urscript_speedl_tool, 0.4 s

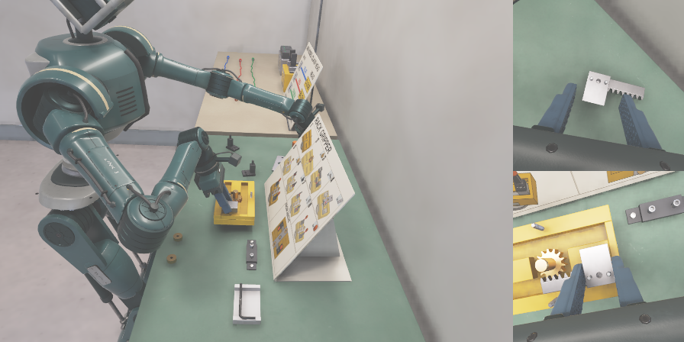R -52 623 828, 41 91 1, 1 0 -100, 32. L 256 637 1201, 44 83 35, 59 2 -80, 52. Base. Camera 705, 2 53 85, 100 -5 0

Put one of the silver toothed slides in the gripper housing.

speedl(in_tool([-0.004, 0.000, 0.010, 0.00, 0.00, 0.00]), a=5) # right
rq_move(255) # right
speedl(in_tool([-0.001, -0.001, 0.008, -0.01, 0.00, 0.01]), a=5) # left
rq_move(135) # left
set_base([0.000, 0.000, 0.000])
